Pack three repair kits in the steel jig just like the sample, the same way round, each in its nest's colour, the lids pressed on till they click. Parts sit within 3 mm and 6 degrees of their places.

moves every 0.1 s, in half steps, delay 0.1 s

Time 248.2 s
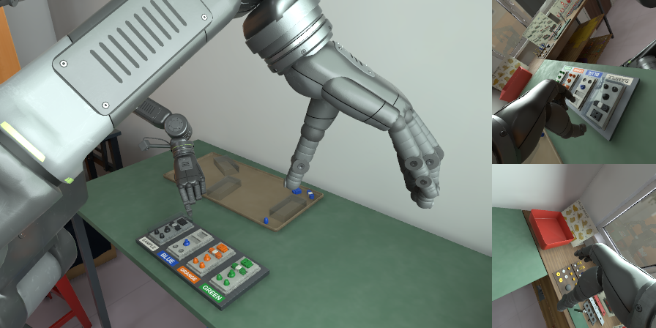C527 R524548333500600500599500487096t515488623i521606624m504606625r487607622l472604602e445537293 L453646480507599493471509595031t515487625i515424626m506457574r490460566l478460559e380568530

L498500630503456506500t500491500i500506500
L498500630501458506500t500490500i500504500
L500498630501458504500t500498499i500505499
L500504620501462504500t500499500i500501500
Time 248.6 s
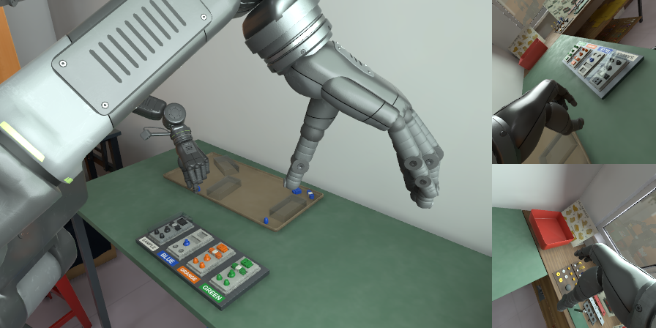C527 R524548333500600500599500487096t515488623i521606624m504606625r487607622l472604602e445537293 L453647507506600495444507583015t515476625i515434626m506457574r490460566l478460559e370567527

L499514598501468504500t500499500i500501500
L500524569501476504500t500493499i500504499m500500499r500500499
L500532536502488502500t500498500i500499500m500500501r500500501
L500532512t500499500m500500501r500500501
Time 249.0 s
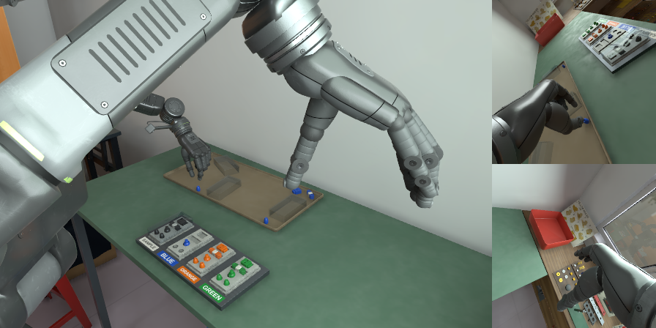C527 R524548333500600500599500487096t515488623i521606624m504606625r487607622l472604602e445537292 L452649528504600495427506568011t515473624i515437625m506457574r490460566l478460559e370569526

L500522500
L500510498
L500502498
hold
